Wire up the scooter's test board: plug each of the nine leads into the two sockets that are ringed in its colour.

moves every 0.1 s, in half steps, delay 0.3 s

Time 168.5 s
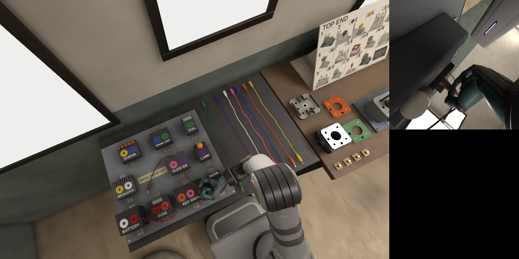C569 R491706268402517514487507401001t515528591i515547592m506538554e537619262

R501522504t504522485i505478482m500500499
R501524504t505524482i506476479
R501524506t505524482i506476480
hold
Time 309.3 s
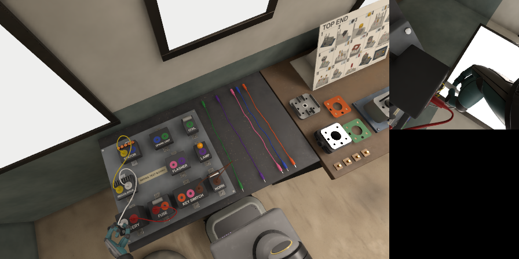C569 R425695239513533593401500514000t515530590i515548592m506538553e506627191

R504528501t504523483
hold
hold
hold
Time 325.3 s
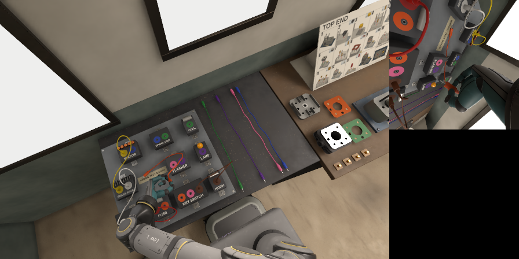C569 R470685272580539545441537572001t516529590i515547591m506538553e516610222

R520538480510526488500t500507497i501493496
R512520489505514493500t501504499i501496498
Rt500503499i500497498
hold
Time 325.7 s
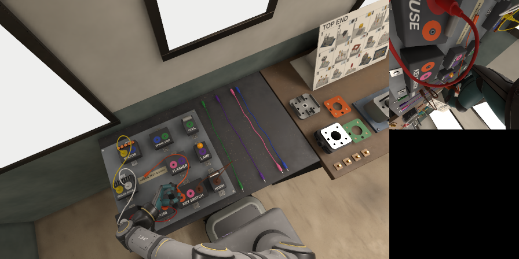C569 R476697265594524524468534589001t515529590i516548592m506538553e502624221

Rm500500501
hold
R500500502
hold
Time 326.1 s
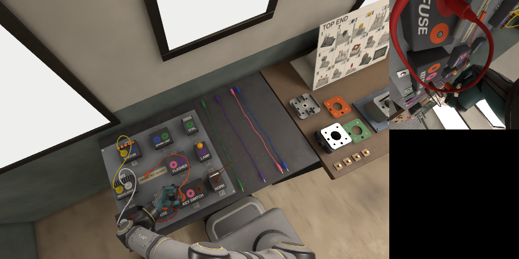C569 R477698264596521521473533590002t515528591i515548591m506538553e500628221

hold
hold
hold
hold
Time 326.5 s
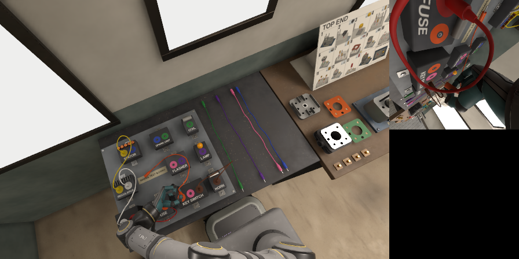C569 R477699264596521521473533590002t515528591i515548591m506538554e500628221

R504498501
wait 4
R502500498503492505500
R499502496508480511500
R498504492516466517500
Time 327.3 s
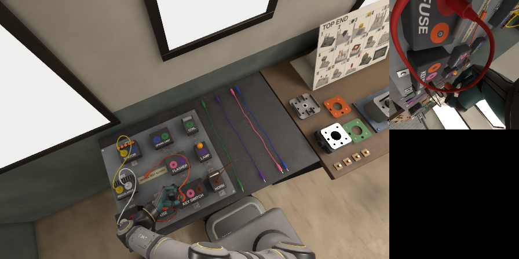C569 R477698264595521521473533590002t515528591i515548591m506538554e500628221

R500506490521452522500
R499508486526444528500
R499510486526442529500
R500516488522450526500
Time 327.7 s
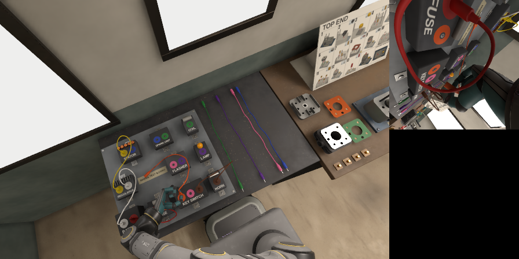C569 R477699263591525533461526588002t515528591i515548591m506538554e502625219

R500522492514462520500
R501526496508476511500
R502526500
R502522502502496502500
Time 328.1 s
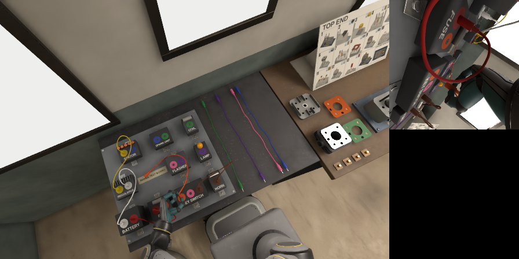C569 R476701262572531562433507574002t515528591i515548591m506538554e506619212

R500514502
hold
hold
hold
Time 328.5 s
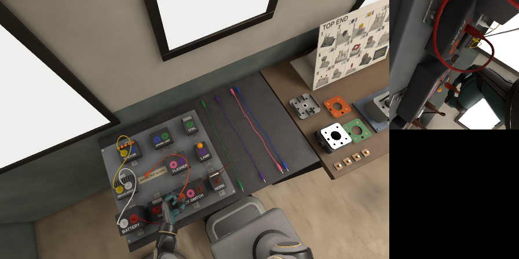C569 R476705262566531568428503569002t515528591i515548591m506538554e506620210

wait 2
R502502502
hold
Rt500504498i501495498
Rt500505498i501494498
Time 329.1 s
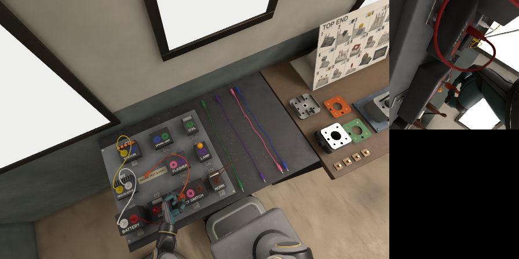C569 R476706262566531568428503569002t515528591i515548591m506538554e505621210

Rt500506497i501493497m500500499
Rt501507497
Rt501508496i502492496
R502500500t502514492i503486491m500500501
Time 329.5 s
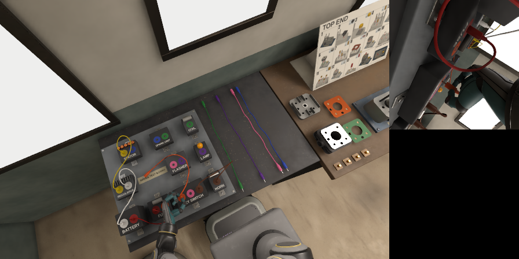C569 R476706262566531568428502569002t515528590i515548592m506538554e505621210

R505502497t503522485i505480484
R507506496t504524483i505478481
R507512496t504524483i506477481m500500499
R505516497
R504518497t503523484
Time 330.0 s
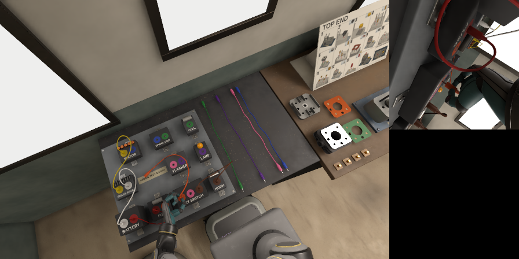C569 R476706261566531568428502569000t515530590i515548591m506538554e505621209

R504520499
R504522499
R504524499
R504522499
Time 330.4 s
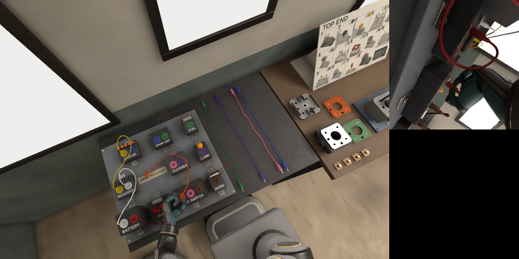C569 R476708261566531568428502569000t515531590i515548592m506538553e504622209

R506522499
hold
R506518499
hold
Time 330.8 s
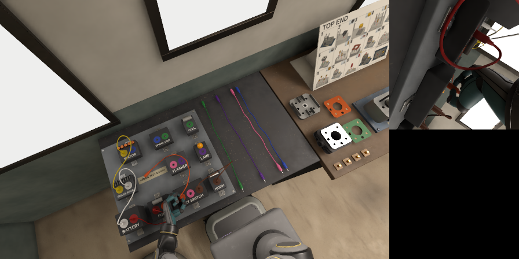C569 R476709261566531568428501569000t512531589i515548592m506538553e503623209

hold
hold
R500504502t504512493i503485491
R497496505t501500500i500499500
R497494505t500499500i500501500
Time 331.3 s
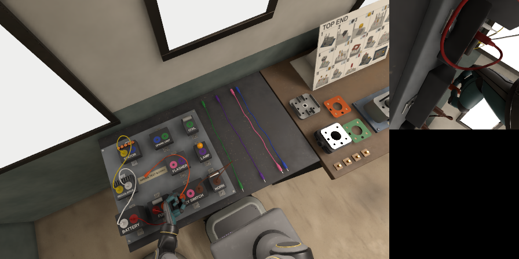C569 R476710261566532568428501569000t510532589i515549592m506538553e503624209

Rt500499500
R498494502t500499499i500502499
R494490499500500500500t500498499i500502499
R488480492496500503500t501495500i499506499m500499503
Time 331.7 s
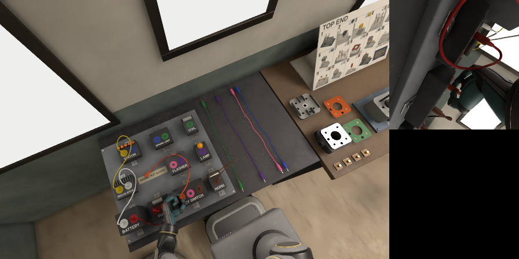C569 R476710261566532568428502569002t510529590i515550593m506538553e503623209

R482468483493500505500t503494501i499504500m500499506
R477448478486500513500t504497501m500499507
R473432479480500520500
R471422487469500531500m500500504
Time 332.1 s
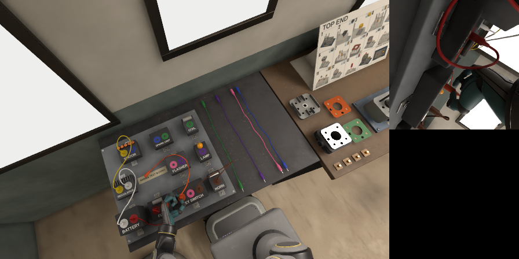C569 R474708260566533568428503569007t511525589i515554592m506537554e504623209

R468420502461500538500
R458428525452502548500
R447440549447502553500
R429454573444502556500
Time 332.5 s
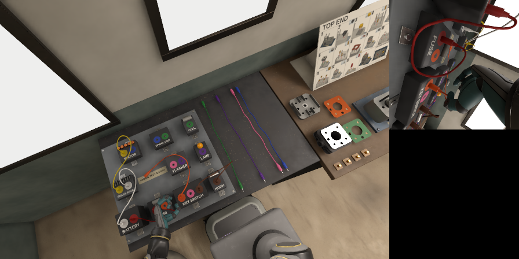C569 R470698257561548563427503569010t514523590i514555592m506536561e511614211

R414466590444500556500
R401478605444500556500
R394488615446500558500
R391502619446500558500
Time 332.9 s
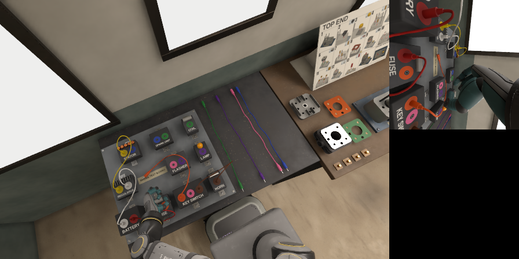C569 R460690264544579543428503569010t514523590i514555592m506536562e523605217

R393518619446500558500
R404546611444502558500
R417572598446502558500
R438592580449502553500
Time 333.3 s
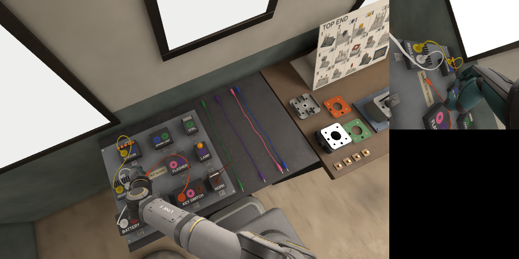C569 R442689280517597515427502569010t514523590i514555592m506536562e521608228

R455598562456502547500
R473584540467502537500
R486562523476502525500
R496538511487502515500
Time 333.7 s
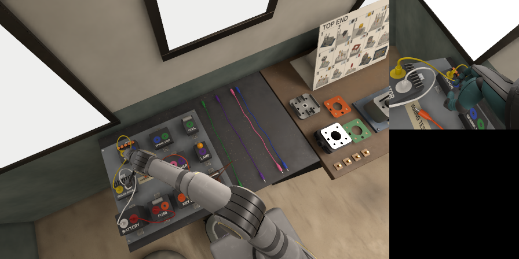C569 R428701293488598486427501568010t514523590i514555592m506536562e518620249

hold
R500508500
hold
hold
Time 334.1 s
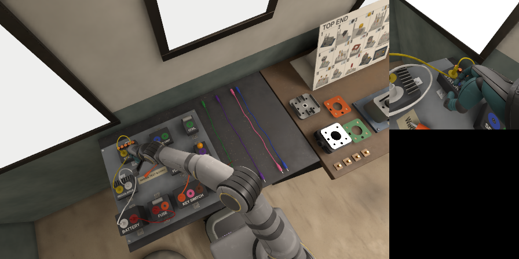C569 R424710297475593474428500569010t514523590i514555592m506536562e520632261

hold
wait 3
R502500500
hold
hold
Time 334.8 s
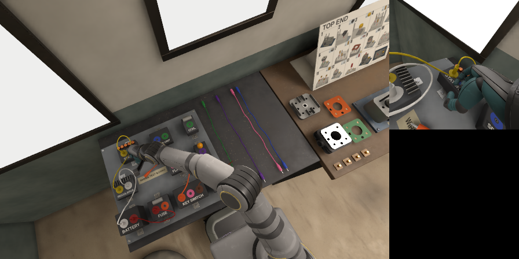C569 R424711297474593473428500569010t514523590i514555592m506536562e520633262

R516504487500498500500
R529508472500496500500
R549516449498494500500
R561524437498492500500
R559538439
R548546452500494500500
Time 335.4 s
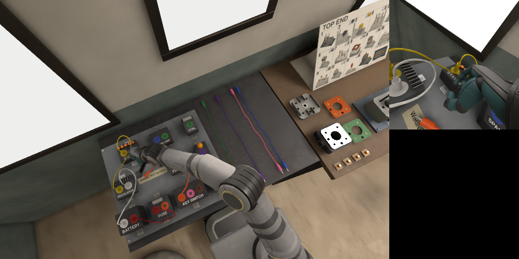C569 R427712295475593473427500569010t514523590i514555592m506536562e521631262

R529550470
R516546487
R507536496
R504524499
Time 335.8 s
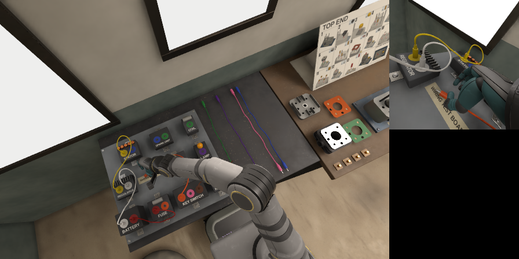C569 R435718285475593472425500566010t514523590i514555592m506536562e526626262

hold
hold
hold
Rt500502501i500497500
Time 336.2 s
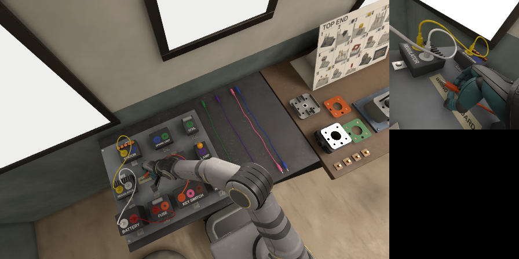C569 R437723284475593472425500566009t514523590i514555592m506536562e525629263

Rt501504501i501495500
hold
Rt500504500i500495500
Ri501495500
Ri500495500
Rt499499499i500499499
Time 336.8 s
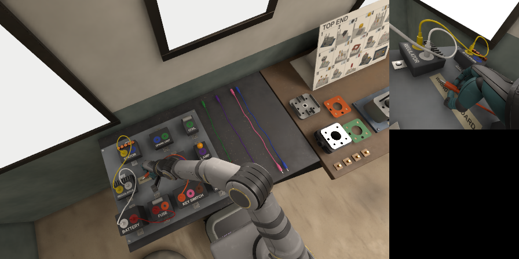C569 R437724284475593472424500566005t515526591i515551592m506536562e525629263

Rt500502498i501496497m500500499
Rt501506496i502494495m500500497
Rt501507497
R500498502i501494498m500500497
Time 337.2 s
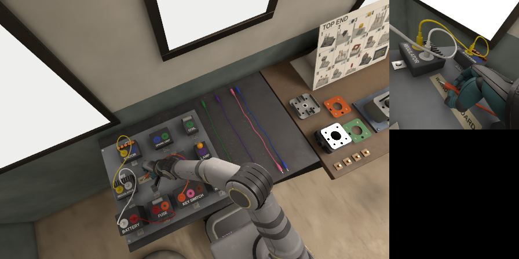C569 R437723284475593472425500566002t515527591i515548592m506536562e525629263

R500492502t500503500i499497500m500500497
R500482502t500502500
R500472500m500500497
R502464500
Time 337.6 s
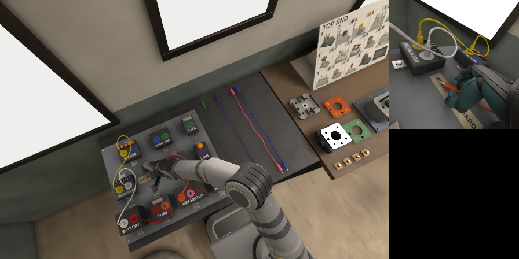C569 R437724284476593472424500566001t515528589i517547590m506536559e525629263

R502460502
R502462502
R500472502t501503499m500501499
R500484500t501504498i501496498
